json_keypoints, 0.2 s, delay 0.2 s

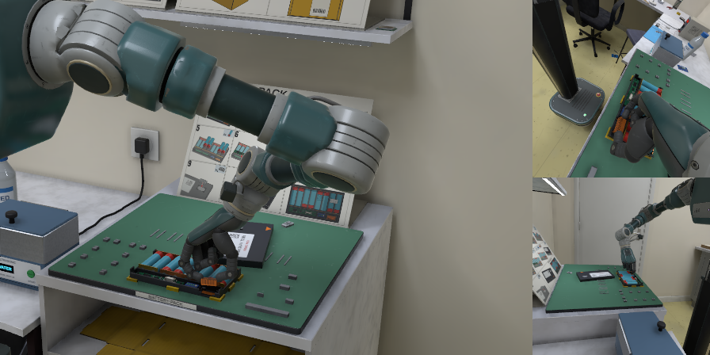R 303 -210 36, -23 -19 -95, -2 98 -19, 15, tips 17 26 107, 17 66 108, 6 45 63, -10 42 56, -22 42 51. Base. Camera -780 -726 677, 88 34 -34, 37 -93 4
{"arm": {"points": [331.2, -187.3, 150.4, 303.6, -227.3, 39.3, 302.9, -193.2, 32.6], "thumb": [17.0, 25.6, 107.2], "index": [17.3, 66.0, 108.0], "middle": [6.4, 44.7, 63.2], "ring": [-10.5, 42.2, 56.0], "little": [-21.9, 41.6, 51.1]}, "base": [0.0, 0.0, 0.000]}

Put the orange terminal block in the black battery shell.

{"arm": {"points": [329.6, -183.5, 139.2, 302.7, -217.6, 26.9, 302.4, -198.0, 22.8], "thumb": [17.0, 32.3, 104.3], "index": [18.4, 57.8, 104.9], "middle": [6.5, 44.7, 63.1], "ring": [-10.2, 42.0, 55.9], "little": [-21.3, 40.8, 51.8]}, "base": [-0.1, -0.1, 0.000]}
